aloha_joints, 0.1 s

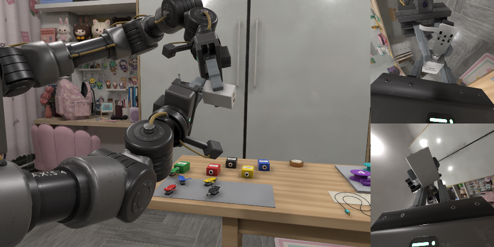R joints 74 3 -96 82 32 6 6, 557 228 324, 18 90 41, -26 44 -86, 27. L joints 116 51 -100 98 -51 27 161, 599 225 318, 29 -64 -71, -1 74 -67, 40. Torso joints 638. Camera 674 -374 348, -23 96 -15, 97 23 0
[2.029, 0.886, -1.741, 1.714, -0.894, 0.467, 2.808, 0.36, 1.289, 0.049, -1.678, 1.431, 0.566, 0.103, 0.101, 0.24, 0.638]

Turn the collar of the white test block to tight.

[2.031, 0.888, -1.741, 1.714, -0.895, 0.469, 2.808, 0.00, 1.550, 0.123, -1.726, 1.549, 0.208, -0.006, 0.319, 0.24, 0.637]
